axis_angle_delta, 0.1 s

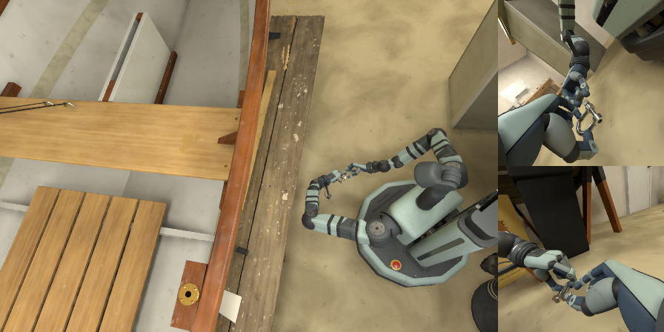R 433 21 137, 0 90 -44, 100 -1 -1, 5, tips 13 27 104, 13 52 106, 6 36 60, -8 34 55. L 456 60 112, 1 -42 -91, 1 91 -42, 14, tips 14 -20 91, 15 -56 92, 6 -37 53, -9 -36 47. Camera 6 592 1917, 43 -8 -90, -56 -81 -19

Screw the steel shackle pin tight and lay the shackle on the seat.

right position: 0.0 0.1 0.1; rotation: 0.00 -0.90 0.43 29.0; gripper: 0.5; thumb: 0.0 0.0 0.0; index: 0.0 0.0 0.0; middle: 0.0 0.0 0.1; ring: 0.0 0.0 0.0
left position: 0.0 0.0 0.0; gripper: 0.0; thumb: -0.1 -1.1 -0.5; index: 0.2 1.1 -0.6; middle: 0.0 0.0 0.0; ring: 0.0 0.0 -0.1
